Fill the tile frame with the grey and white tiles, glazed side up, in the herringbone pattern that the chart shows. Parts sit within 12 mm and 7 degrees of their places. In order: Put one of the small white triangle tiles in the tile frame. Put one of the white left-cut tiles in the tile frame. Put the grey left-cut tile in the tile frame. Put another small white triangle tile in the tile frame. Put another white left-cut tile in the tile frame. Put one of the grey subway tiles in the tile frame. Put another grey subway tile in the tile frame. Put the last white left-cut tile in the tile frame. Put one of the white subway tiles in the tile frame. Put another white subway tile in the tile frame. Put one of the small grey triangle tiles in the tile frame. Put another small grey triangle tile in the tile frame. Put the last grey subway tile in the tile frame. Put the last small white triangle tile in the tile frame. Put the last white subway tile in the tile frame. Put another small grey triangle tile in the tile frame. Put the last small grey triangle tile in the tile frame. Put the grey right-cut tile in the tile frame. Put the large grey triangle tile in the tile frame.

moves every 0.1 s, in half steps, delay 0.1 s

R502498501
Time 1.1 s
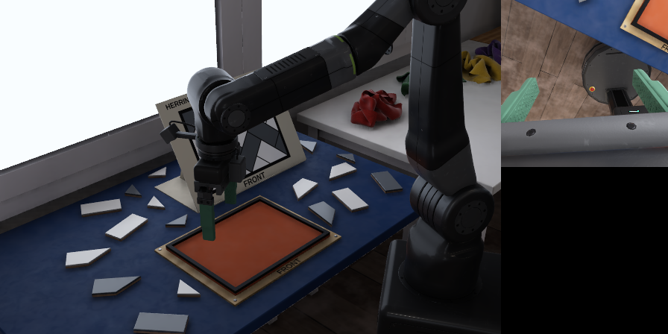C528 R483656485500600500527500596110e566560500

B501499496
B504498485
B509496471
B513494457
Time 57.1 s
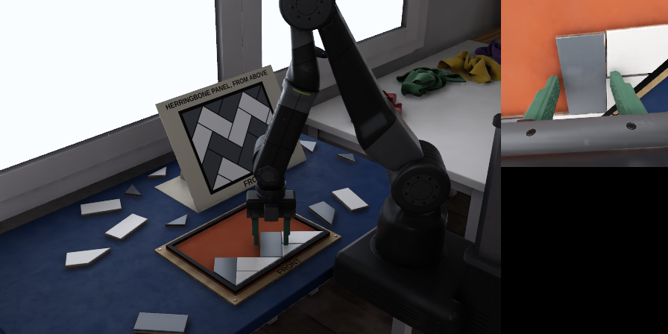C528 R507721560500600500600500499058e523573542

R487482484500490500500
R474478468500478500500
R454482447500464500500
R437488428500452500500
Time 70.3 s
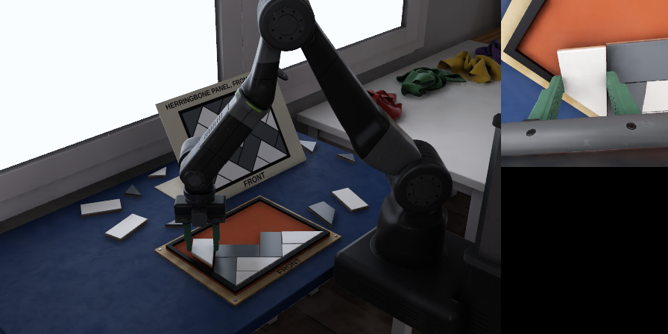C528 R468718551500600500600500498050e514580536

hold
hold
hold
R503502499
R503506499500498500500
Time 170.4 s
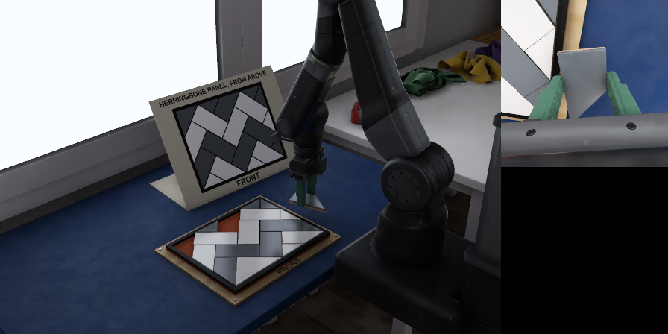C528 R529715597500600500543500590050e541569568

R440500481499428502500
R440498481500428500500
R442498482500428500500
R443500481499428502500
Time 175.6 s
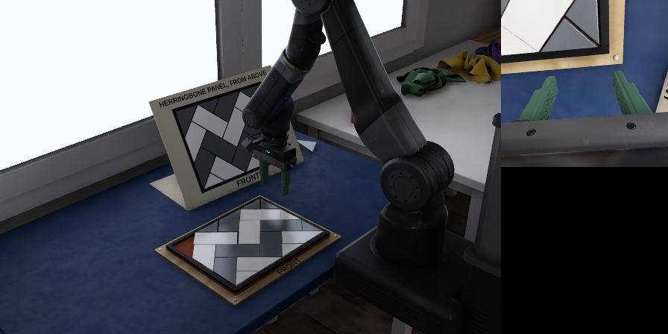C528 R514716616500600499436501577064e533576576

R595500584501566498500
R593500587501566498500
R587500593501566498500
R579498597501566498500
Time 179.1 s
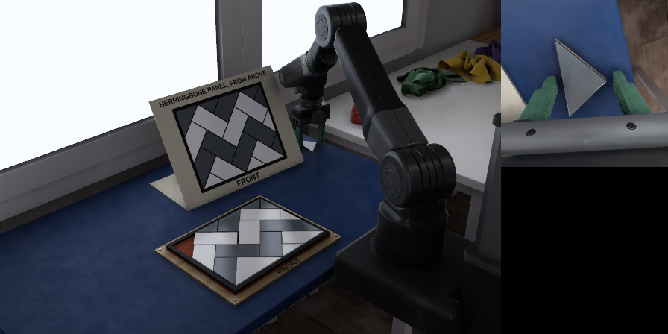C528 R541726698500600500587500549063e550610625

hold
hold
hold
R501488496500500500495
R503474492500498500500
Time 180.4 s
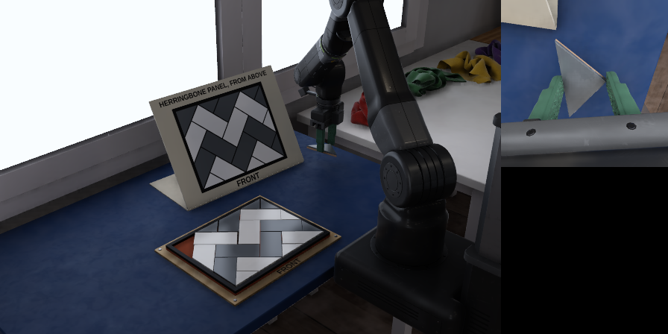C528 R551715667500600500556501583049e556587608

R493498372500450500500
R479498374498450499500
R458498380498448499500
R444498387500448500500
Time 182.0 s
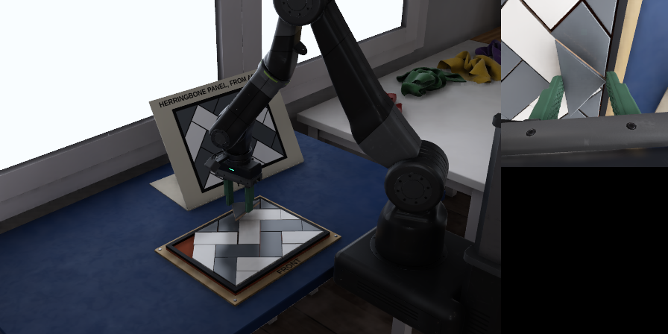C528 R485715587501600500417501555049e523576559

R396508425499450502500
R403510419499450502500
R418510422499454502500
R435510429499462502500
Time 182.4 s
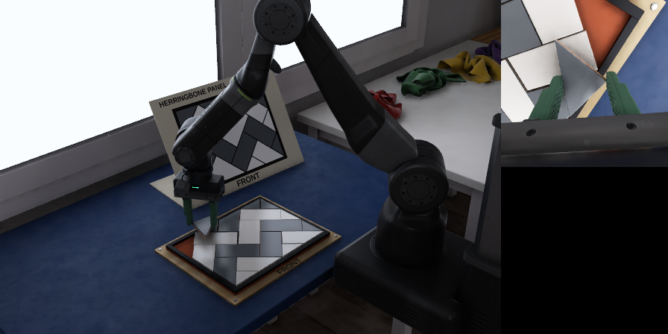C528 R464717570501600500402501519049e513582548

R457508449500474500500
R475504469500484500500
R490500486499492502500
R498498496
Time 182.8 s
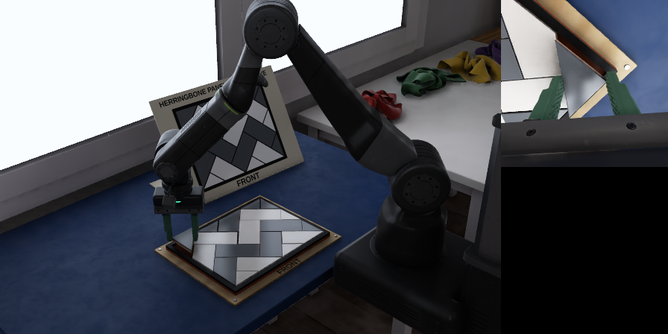C528 R455719560501600500400501501049e507586541

hold
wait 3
R505498503
hold
hold
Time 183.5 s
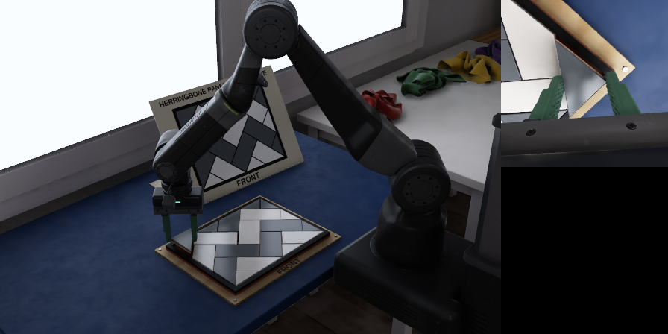C528 R455719560501600500400501501049e507586541

hold
R503502499
R503506499
R503508499
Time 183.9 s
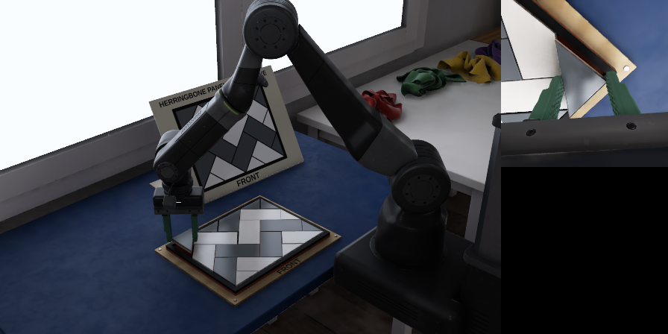C528 R455719561501600500400501501049e507586541

R503508499
R503508499
R504504498
R504502498500500500510
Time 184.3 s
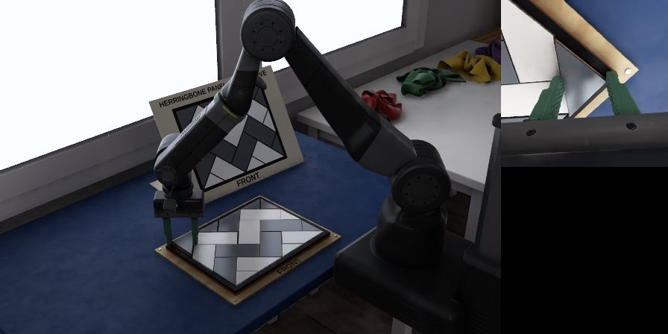C528 R455721560501600500400501501049e506587541

R504500498500500500508
hold
hold
hold
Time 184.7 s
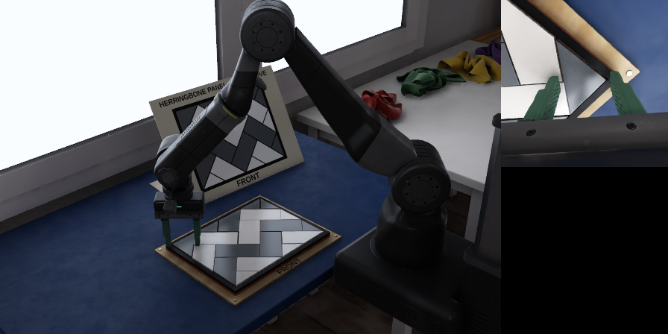C528 R455721560501600500400501501057e506588541

hold
R502482501
R503464499500502500523
R507440490500506500500
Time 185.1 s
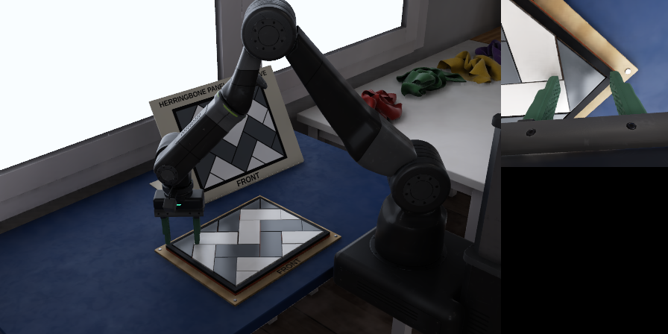C528 R455719560501600500400501501057e507587541

R510420475500512500500
R517408451500522500500
R524410429500534500500
R529418411500544500500
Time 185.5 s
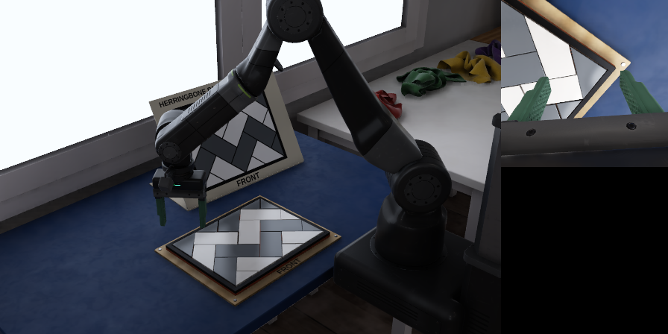C528 R458702552501600500401501515080e517577538

R531430400500548500500
R534456397500550500500
R534480397498550499500
R530496407498546499500
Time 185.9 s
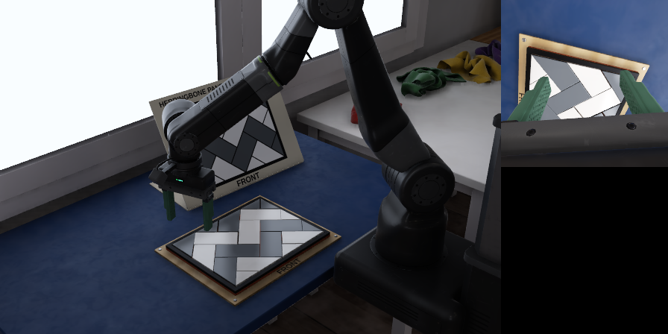C528 R464689530500600501413500549080e532569528

R525498420498540499500
R518500445498528499500
R513500467499516502500
R505500486499508502500
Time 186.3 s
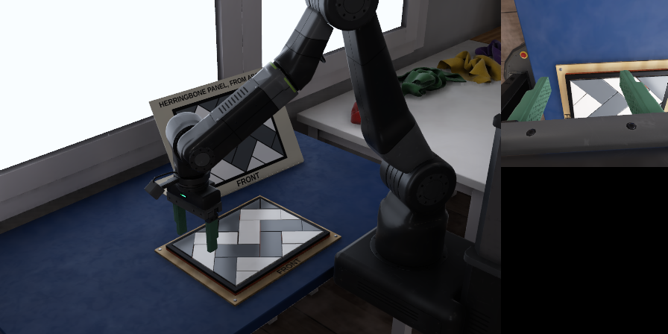C528 R469689515501600500429500570080e536568522

R502500497
hold
hold
R502498501
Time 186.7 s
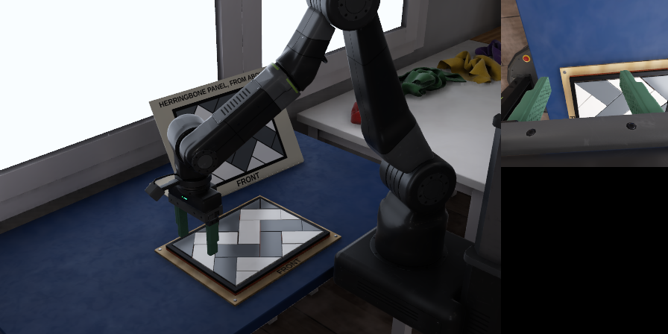C528 R469689514500600500430500572080e537567521

hold
hold
hold
hold
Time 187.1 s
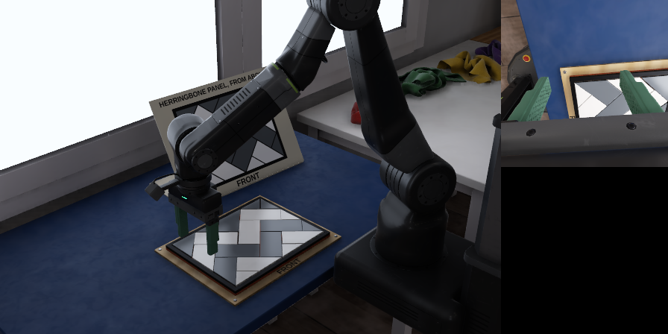C528 R469689514500600500430500572080e537567521

hold
hold
hold
hold
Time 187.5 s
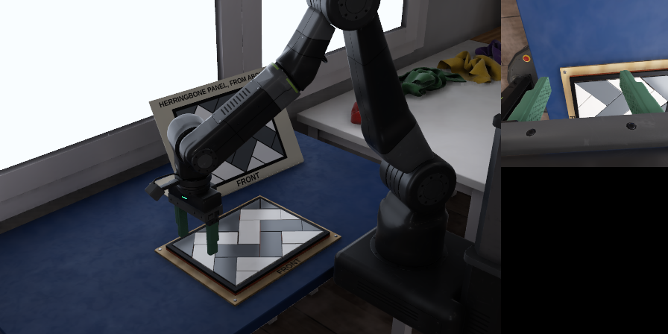C528 R469689514500600500430500572080e537567521

done
